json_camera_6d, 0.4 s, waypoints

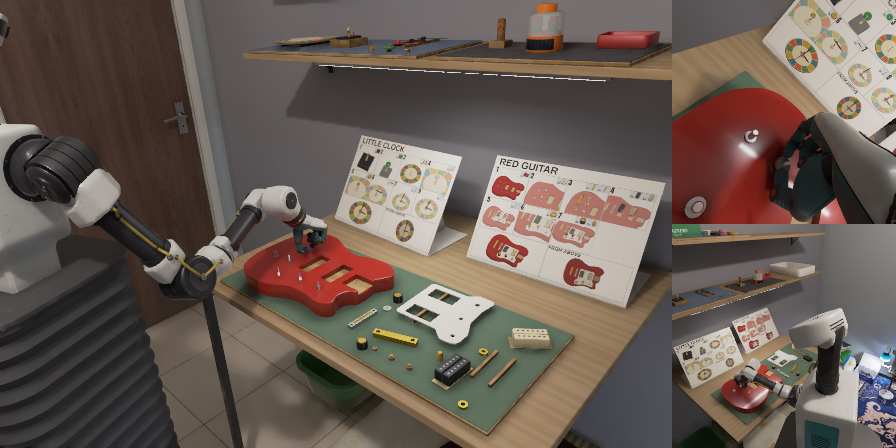R -74 77 1467, 7 91 41, 62 -36 70, 6, tips 17 31 107, 18 61 108, 6 44 63, -10 42 56, -22 42 51. Base. Camera 1504, -8 -91 -41
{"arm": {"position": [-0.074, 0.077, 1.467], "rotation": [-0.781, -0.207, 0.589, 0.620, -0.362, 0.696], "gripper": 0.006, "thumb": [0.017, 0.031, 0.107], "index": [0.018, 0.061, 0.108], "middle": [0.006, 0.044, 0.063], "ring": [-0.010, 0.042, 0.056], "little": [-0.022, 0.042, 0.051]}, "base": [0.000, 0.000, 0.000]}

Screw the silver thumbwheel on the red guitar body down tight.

{"arm": {"position": [-0.075, 0.079, 1.467], "rotation": [0.053, -0.414, 0.909, 0.996, -0.044, -0.078], "gripper": 0.000, "thumb": [0.018, 0.037, 0.103], "index": [0.019, 0.053, 0.104], "middle": [0.006, 0.044, 0.063], "ring": [-0.010, 0.042, 0.056], "little": [-0.022, 0.042, 0.051]}, "base": [0.000, 0.000, 0.000]}
